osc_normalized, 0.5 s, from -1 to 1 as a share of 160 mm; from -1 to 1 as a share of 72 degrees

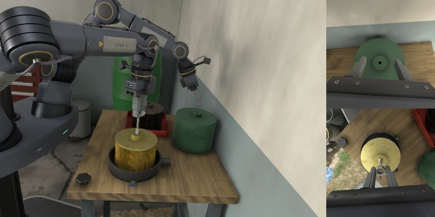R 488 36 220, 0 0 -100, 30 96 0, 22. L 674 289 218, 49 7 -87, 14 -99 0, 70. Base. Camera 691 -620 526, -17 91 -38, 97 23 12

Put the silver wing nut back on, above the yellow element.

[0.001, 0.001, -0.203, 0.000, 0.000, 0.000, 1.00, 0.000, -0.003, -0.227, 0.001, -0.006, 0.007, -0.27, 0.000, 0.000, 0.000]
